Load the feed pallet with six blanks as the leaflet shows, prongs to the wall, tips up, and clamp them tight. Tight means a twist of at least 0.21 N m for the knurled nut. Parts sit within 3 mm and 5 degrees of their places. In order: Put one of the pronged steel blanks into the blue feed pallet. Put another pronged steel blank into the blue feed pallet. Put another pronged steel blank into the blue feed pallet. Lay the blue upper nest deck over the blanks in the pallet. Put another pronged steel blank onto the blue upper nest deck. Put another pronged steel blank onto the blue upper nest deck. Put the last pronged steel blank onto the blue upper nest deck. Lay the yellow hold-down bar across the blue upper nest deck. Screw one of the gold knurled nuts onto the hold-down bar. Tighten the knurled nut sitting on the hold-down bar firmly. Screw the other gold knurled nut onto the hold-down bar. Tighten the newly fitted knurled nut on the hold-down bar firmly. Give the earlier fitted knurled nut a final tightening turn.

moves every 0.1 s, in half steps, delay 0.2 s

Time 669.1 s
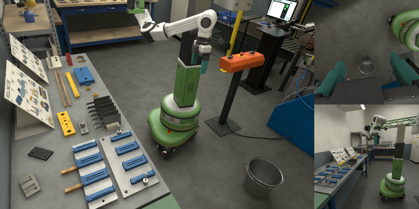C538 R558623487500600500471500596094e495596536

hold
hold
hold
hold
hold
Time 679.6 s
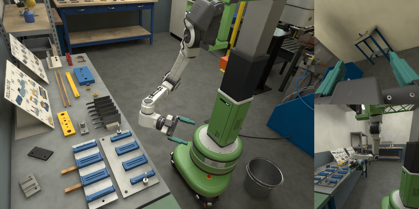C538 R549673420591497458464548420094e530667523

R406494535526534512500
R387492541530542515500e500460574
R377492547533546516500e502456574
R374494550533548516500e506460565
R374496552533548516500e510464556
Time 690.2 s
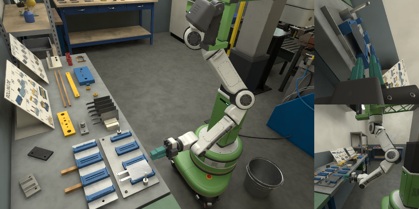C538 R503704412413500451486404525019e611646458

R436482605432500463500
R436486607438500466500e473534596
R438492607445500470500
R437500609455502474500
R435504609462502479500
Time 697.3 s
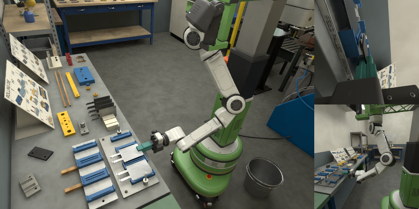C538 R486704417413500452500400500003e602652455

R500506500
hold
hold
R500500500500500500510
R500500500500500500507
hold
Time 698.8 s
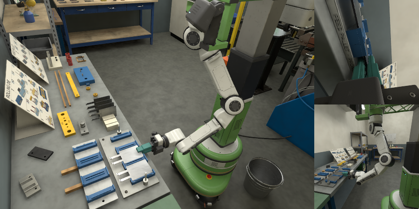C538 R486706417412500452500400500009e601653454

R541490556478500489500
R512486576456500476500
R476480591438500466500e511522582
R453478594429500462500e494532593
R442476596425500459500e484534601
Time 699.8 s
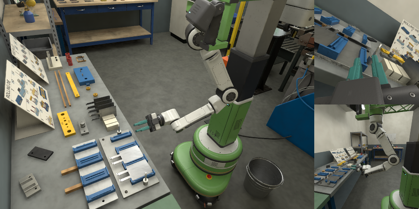C538 R479699454413500451461441571023e603660490

R433510608458502476500
R438512607464500480500
R447510591469500483500
R458506569476502487500
R477502538487502493500
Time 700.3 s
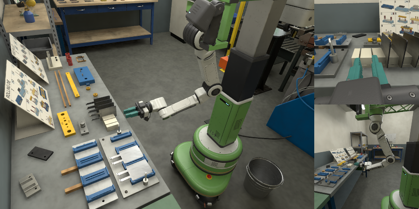C538 R461700482413500451452487587023e588665513

hold
hold
hold
hold
R480502487
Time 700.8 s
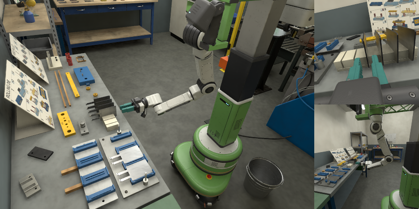C538 R456701491412500452452500588023e583666518

R460502477
R449500470
R456500476500500498500
R473500484
hold
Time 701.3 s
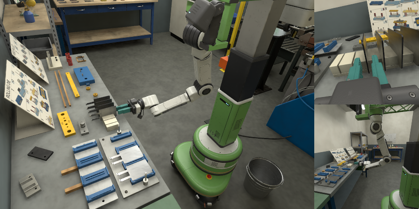C538 R449701488412500452452500588023e577668516

hold
R500500500500500500477
R500500500
hold
hold
hold
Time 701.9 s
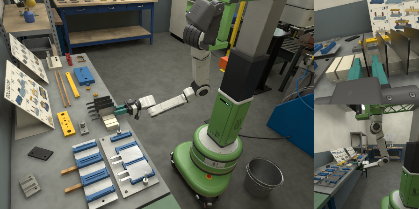C538 R445702486412500452452500588023e574669516

hold
hold
hold
R500470500
R500436500
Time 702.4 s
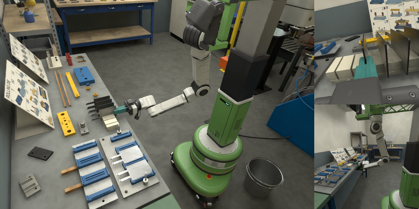C538 R445702486412500452452500588003e574669516

R502410498496500499500
R506404491489500495500
R519420469467500484500
R532446448442500473500
R539476435430500464500
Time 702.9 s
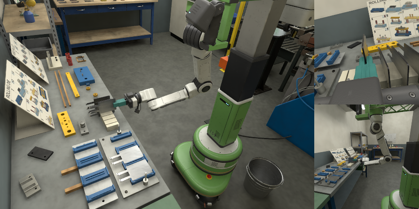C538 R446686485412502452452504588003e578666523

R542494429425498461500
R547502426423498460500
R550502421423500460500
R555502410425500459500
R559504398429498462500
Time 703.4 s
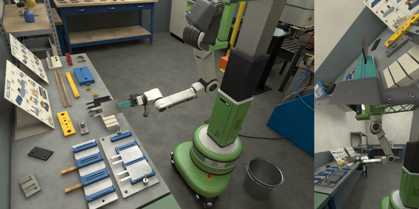C538 R456679468413500451464567565003e587664519

R564512395432498465500
R563524401439500468500
R544560430460500479500
R523596462480498489500e483512484
R507602487493498496500
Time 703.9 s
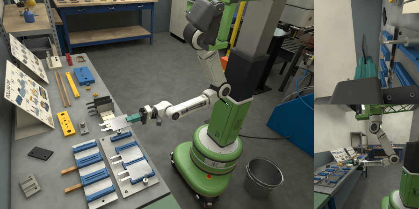C538 R472683443413500452495599509003e600661500

R501580496
R500544500
hold
hold
hold
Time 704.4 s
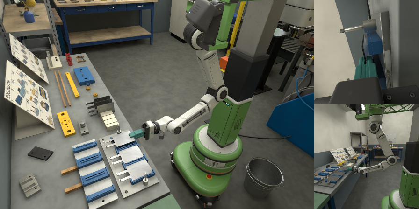C538 R475703438413500451500600500003e595665498

R500504500
R500510500498498502500
R500514500
R500510500500500502500
R500506500
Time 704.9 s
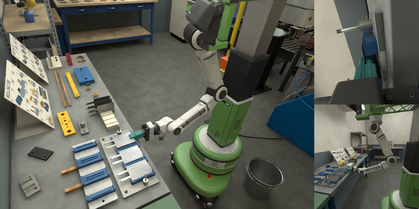C538 R475705438413500450500600500003e594665499

hold
hold
R500498502500500500510
R500498502500500500507
hold
hold
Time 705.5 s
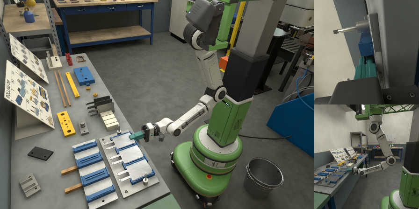C538 R475706438413500451500600500003e593666499

hold
hold
hold
hold
R528500512
R554500526504500501540
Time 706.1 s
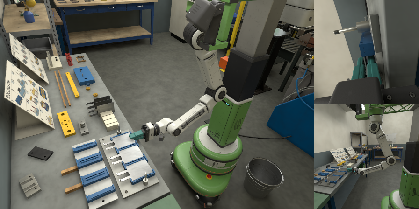C538 R475706438413500451500600500009e593666499

R560490524526492504540
R549478509552482505540
R532470495570476507540
R519470486580474509540
R512470482582472510535
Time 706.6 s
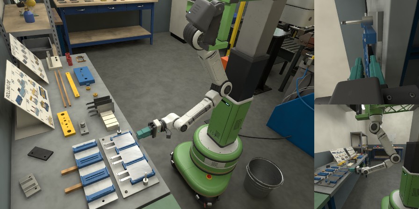C538 R486704442416508446497598519022e602659505

R510468484582472508500
R506468483583472506500
R500468482581472505500e435530537
R491470477577472503500e413546516
R483472476572474497500e399556476
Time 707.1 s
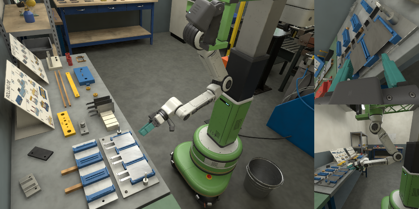C538 R489696438428544446478559577066e601658513

R465476466562476487500e378566432
R445480453552478479500
R435482449541480474500
R438484454530484474500
R452488467521490480500
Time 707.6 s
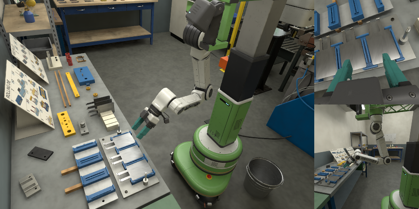C538 R482689430443575466458508590066e573672504

R475494484510496490500
hold
hold
hold
R472500486
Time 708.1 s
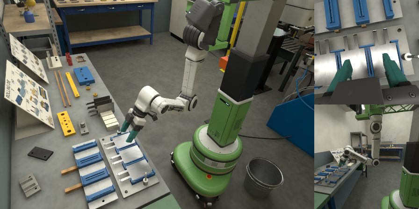C538 R472686422456586475451500587066e552676487

R443502469500500498500
R416502455
R403502446
R394506444
R395514446
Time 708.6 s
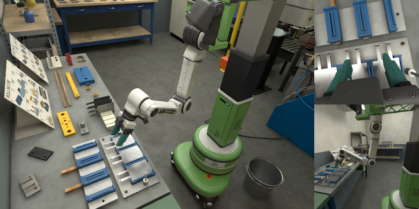C538 R459687415457587476451500587066e543675480

R417526457
R445534470
R475524484
R491508496
R500500500500502500500
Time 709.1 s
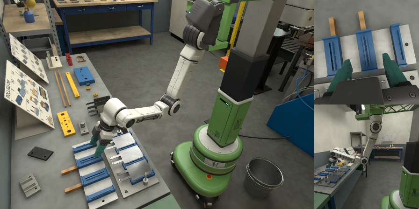C538 R438693404457587476451500587066e525669469

hold
R502500500
hold
hold
R491518496
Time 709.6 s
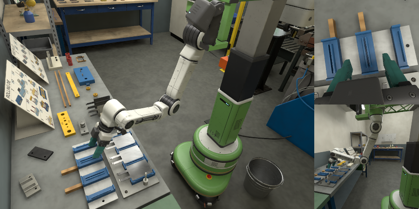C538 R438693404457587476452500588066e525669468

R482536490500498502500
R478542489
R480540489
R480538489
R484532490
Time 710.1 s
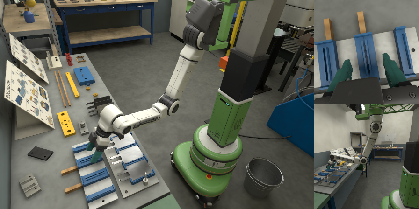C538 R434700402456587476451500587066e524669468

R491518496
hold
R500500500
R500500500498500500460
R500500500500500500460
R500500500500500500460
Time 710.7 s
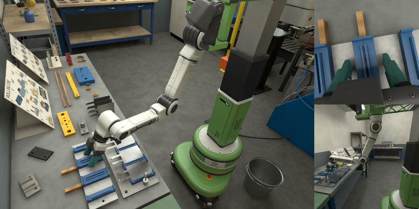C538 R431706400456587476451500587066e522668466

hold
hold
hold
R502498502500500500460
R502498502500500500460
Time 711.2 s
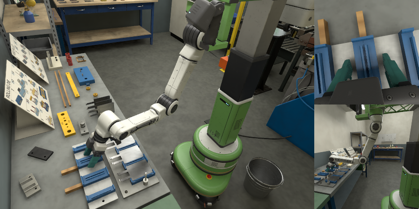C538 R431706400456586475451500587064e522668466

R500500500500500500460
R500500500500500500490
R500500500500500500490
R500500500500500500490
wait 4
R500474500
R503448503
